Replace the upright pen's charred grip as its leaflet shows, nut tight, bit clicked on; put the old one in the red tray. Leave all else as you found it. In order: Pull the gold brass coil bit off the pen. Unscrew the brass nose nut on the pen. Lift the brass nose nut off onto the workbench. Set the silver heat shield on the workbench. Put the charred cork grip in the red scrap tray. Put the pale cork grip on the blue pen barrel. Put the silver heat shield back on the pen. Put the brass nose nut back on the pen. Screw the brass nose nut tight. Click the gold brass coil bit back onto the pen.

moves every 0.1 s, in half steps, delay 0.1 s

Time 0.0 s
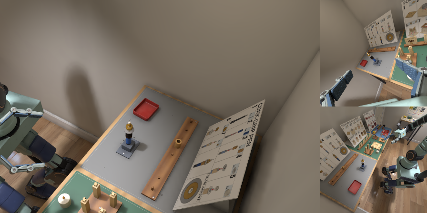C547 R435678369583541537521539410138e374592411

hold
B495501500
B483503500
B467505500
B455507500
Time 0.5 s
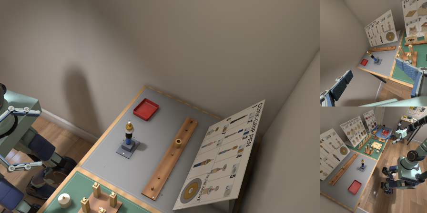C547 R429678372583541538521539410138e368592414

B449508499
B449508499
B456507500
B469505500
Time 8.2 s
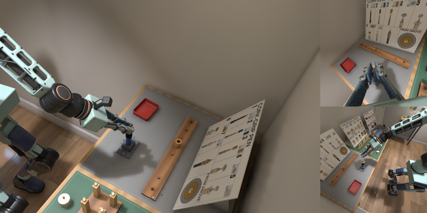C547 R494699396569569522530500405012e381600408

R502584428498514499500
R502596446498516499500
R500602463500514500500
R499600473500512500500
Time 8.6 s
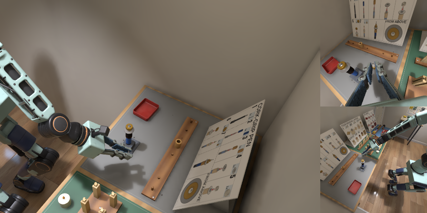C547 R495718382571569515520500402012e391608398

R500580484500510500500
R499558492
R500536494
R500522497498502499500
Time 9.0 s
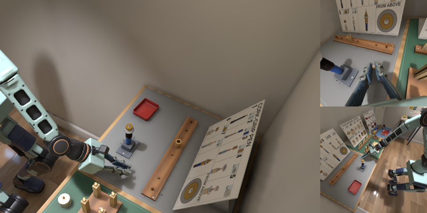C547 R494734379572569511515500401012e399615394

R500514500
R500510503
hold
R500502500
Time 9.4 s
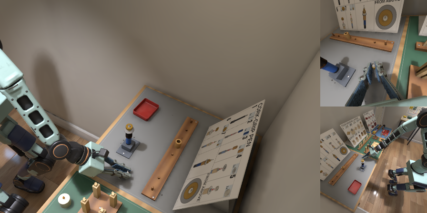C547 R495737379572568510514500401012e400616394

hold
hold
R500502500500500503512
hold
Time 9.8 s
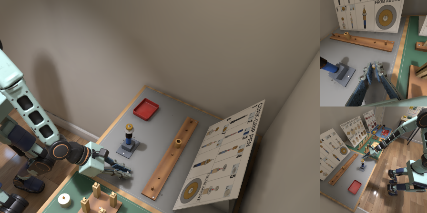C547 R495737379572568510514500401012e400616394

R500500500500500500500
R500500500
R500498500
R497492500
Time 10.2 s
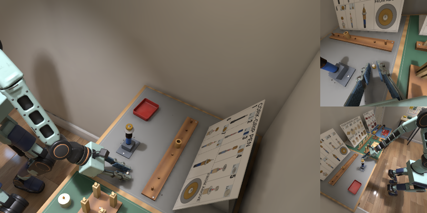C547 R494737379572569510514500401024e400616394

R494480500500500500515
R490466499
R490454502500500503500
R492448503502504510500
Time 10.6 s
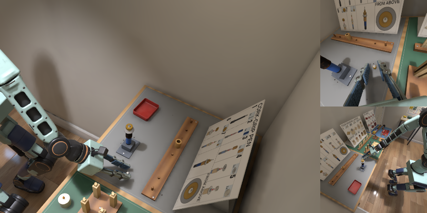C547 R493733379572569510514500401035e397613395

R495448503501506517500e470468532
R497448503500508521500e481472552
R499446507500510524500e496478573
R501440511503512527500e502484584
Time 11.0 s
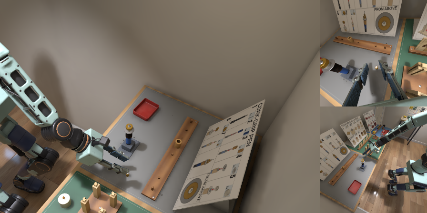C547 R492720379563577507509502400039e391605406

R500434518504514530500
R501432527501516535500
R503436539501516538500e524510571
R504448554502518541500
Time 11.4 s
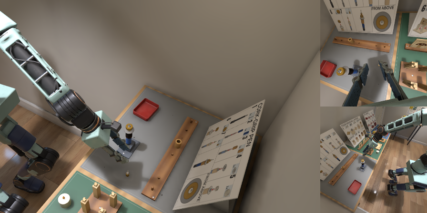C547 R492707383548588504500504400039e391604419

R505460568502518544500
R507474577502518544500
R509488579503516539500
R507500572503514534500
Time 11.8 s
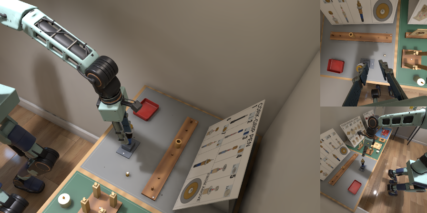C547 R494697398516599499483502401039e404613432

R504504556502510525500e549546526
R503504537501504514500e531534522
R502502520502502507500e517520514
R501502508e508510507
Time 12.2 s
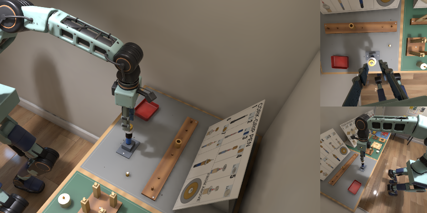C547 R495697409501600499477499403039e411620436

hold
hold
hold
hold
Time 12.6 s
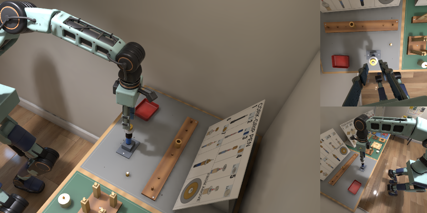C547 R495697409500600500476500403039e412621436

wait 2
R500504500500500500497
R500512500
R502524501
R503532503
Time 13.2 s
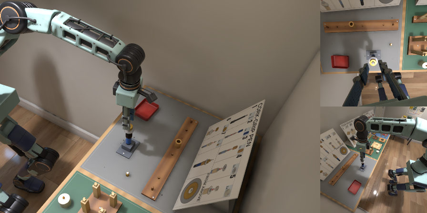C547 R495700409500600500476500403036e412621437

R503526503
R502516501
hold
hold
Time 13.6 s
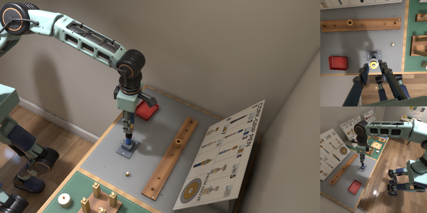C547 R495704410500600500476500403036e413622437

R500500500500500500477
hold
hold
hold
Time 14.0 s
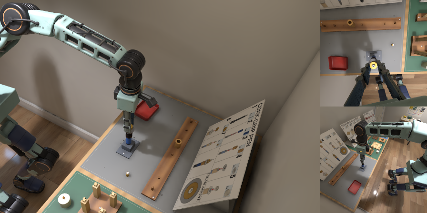C547 R495704410500600500476500403025e413622437

hold
hold
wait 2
R500500500500452500500
R500500500500404500500
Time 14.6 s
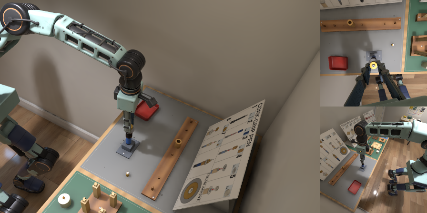C547 R495704410500600500480500402024e413622436

R500500500501384498500
R500500500500384497500
R500500500500384497500
R500500500501384498500
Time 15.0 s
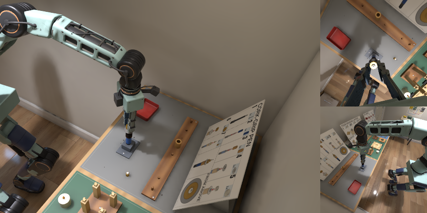C547 R495704409500600500561500421024e411619431

R502498501500384500500
R502498501500384500500
R500498500501386498500
R500498500501384498500
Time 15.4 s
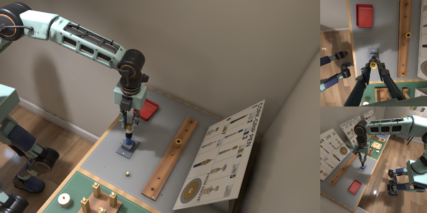C547 R495704409499600499600501496024e411618426

R500498500501384498500
R500498500501384498500
R500498500501384498500
R500498500500384497500
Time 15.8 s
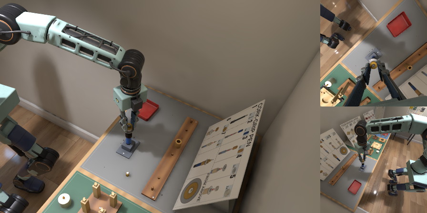C547 R495704409499600500567501574024e410618421

R502498501500384497500
R500498500501384498500
R500498500500384500500
R500498500500386500500
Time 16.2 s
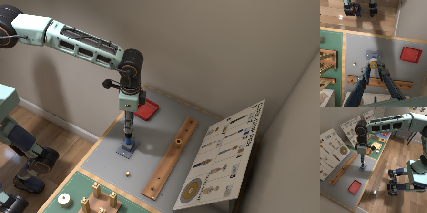C547 R495704409500600500486500599024e409617416

R500498500500386500500
R500498500501384498500
R500498500501384498500
R500498500500384500500
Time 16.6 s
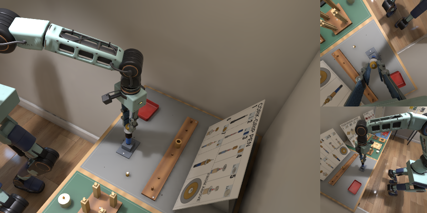C547 R496704409500600500415500553024e409617411

R500498500500384500500
R498498499500384500500
R498498499501384498500
R498498499500384497500
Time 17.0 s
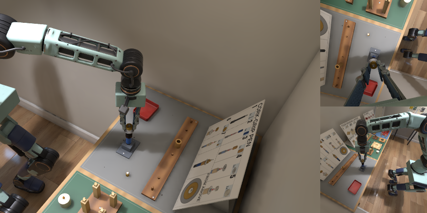C547 R496703409499600500405499469024e409619406

R500498500498384499500
R500498500498384499500
R500498500500392500500
R500498500501398498500
